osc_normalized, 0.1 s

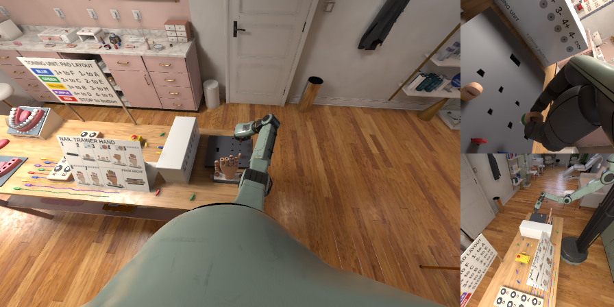R 745 -141 945, 35 -2 -94, 26 96 7, 2, tips 19 40 148, 21 71 150, 8 52 80, -14 49 72. Base. Head -6 55. Camera 102 -8 1722, 57 -6 -82, -10 -99 0

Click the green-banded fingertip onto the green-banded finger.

[-0.029, 0.019, 0.054, 0.000, 0.001, -0.092, 1.00, 0.000, 0.000, 0.000, 0.000, 0.000, 0.000, 0.000, 0.000, 0.000, 0.000, 0.000, 0.000, 0.000, 0.000, 0.000, 0.000, 0.000]
